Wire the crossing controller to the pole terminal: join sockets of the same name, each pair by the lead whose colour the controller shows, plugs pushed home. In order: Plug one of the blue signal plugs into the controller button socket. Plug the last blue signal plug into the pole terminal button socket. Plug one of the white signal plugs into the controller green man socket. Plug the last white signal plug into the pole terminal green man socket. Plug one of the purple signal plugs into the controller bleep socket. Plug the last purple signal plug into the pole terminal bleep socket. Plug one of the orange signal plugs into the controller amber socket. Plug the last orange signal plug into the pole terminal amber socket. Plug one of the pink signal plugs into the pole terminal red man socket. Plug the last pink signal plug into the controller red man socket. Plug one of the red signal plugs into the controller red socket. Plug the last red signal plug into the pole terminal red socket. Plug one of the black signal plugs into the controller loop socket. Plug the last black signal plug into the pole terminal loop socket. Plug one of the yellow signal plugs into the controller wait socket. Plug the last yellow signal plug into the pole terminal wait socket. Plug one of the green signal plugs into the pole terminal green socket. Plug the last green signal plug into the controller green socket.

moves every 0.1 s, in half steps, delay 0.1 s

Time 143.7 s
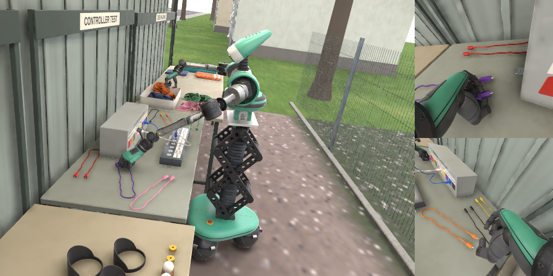C520 R448644877514596474412500452012t517528606i518566608m506544574r490540566l479539560e544598898 L415700645481596521576501565002t519466606i518442607m506455562r490458556l478458550e517612661

L502470500
L514438504t500490494i502509495
L530414509i502509496l500500501
L549398519500494500500t501489494i502510495
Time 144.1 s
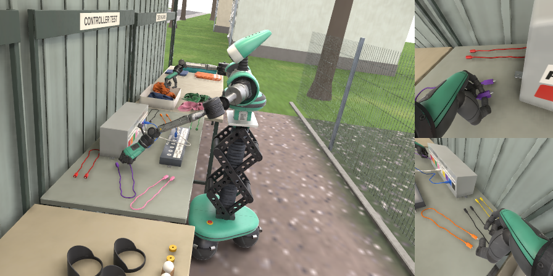C520 R447644877514596474412500452012t517528606i518566608m506544574r490540566l479539560e544598898 L417691645481596521576501565003t518466606i519442607m506455562r490457555l478458550e520608657

L559396534500488498500t501486492i502513493
L559400552502482496500t502484490i503515491
L556408571502478496500t502481488i503517489
L548420589502476496500t502479487i502519488
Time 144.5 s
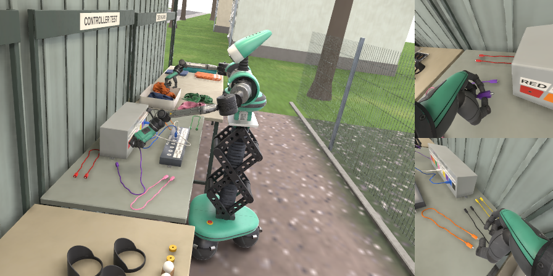C520 R448644877514596474412500452012t517528606i518566608m506544574r490540566l479539560e544598898 L430669655479596519568500574002t518466605i518442606m506455562r489457555l478458551e538598647

L543430601502476496500t503477485i505521487
L535442611504476494500e480484505
Re500492502 L531452617504476494500t503476484i505523486
L525462623502476494500
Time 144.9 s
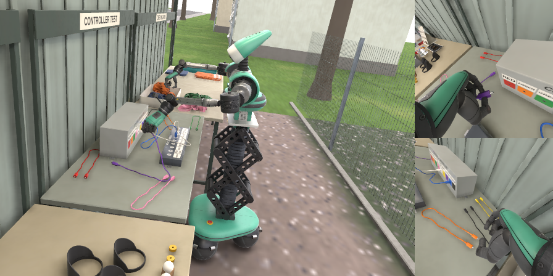C520 R448644877514596474412500452012t517528606i518566608m506544574r490540566l479539560e544598898 L437657674479596517556497583002t519465606i518442607m506455562r489457555l478458551e538596647

L521472625502478496500
L515482628502478496500
L513490630502478494500e406498559
L511498632502478494500t503475482i505522484e402496571
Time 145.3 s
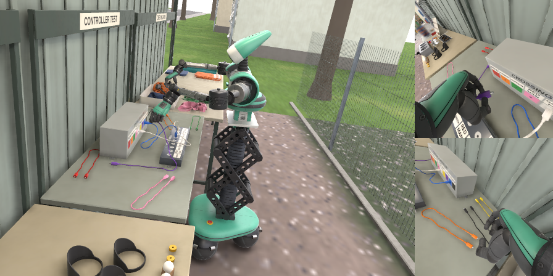C520 R448644877514596474412500452012t517528606i518566608m506544574r490540566l479539560e544597898 L441652700478596515541495591002t518466606i518443607m506455562r489457555l478458551e524595653

L507504630502476496500
L505516628502476496500
L503522628504476496500
L503536622504474494500e431526610
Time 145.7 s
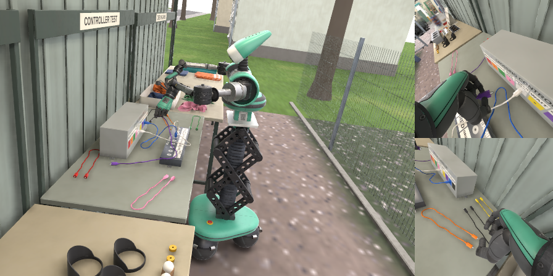C520 R447644877514596474412500452012t517528606i518566608m506544574r490540566l479539560e544597898 L443654727479597513525493597002t519465606i519442607m506455562r489457555l478458551e504597670

L501548616504472496500e443532616
L501568604502472496500e459542611
L498586588502472496500e475554603
L491596556502482498500e488550576
